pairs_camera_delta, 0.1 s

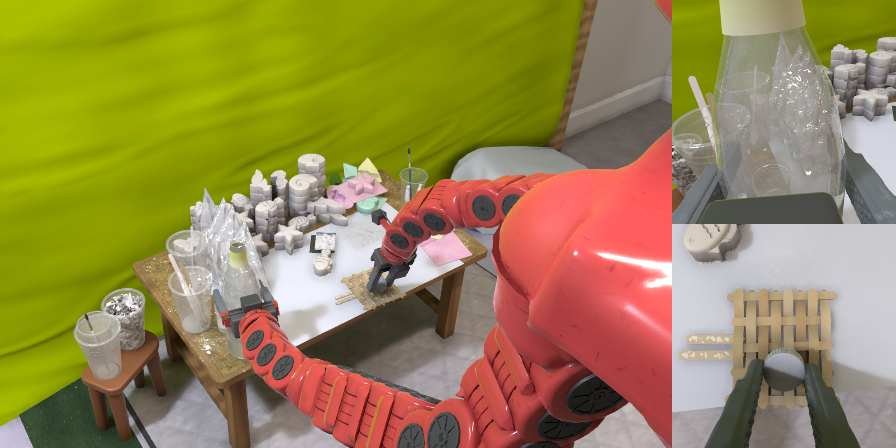R 95 129 1575, -18 53 83, 91 -22 34, 33. L -188 129 1409, -35 -36 87, 94 -20 29, 72. Camera 1099, 2 -79 -61

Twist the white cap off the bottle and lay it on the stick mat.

R: position x=-2 y=+4 z=+9 rotation rx=+0.7 ry=+0.1 rz=+0.1 grip=-3 | L: position x=+0 y=+0 z=+0 rotation rx=+0.6 ry=+0.0 rz=+0.1 grip=-10
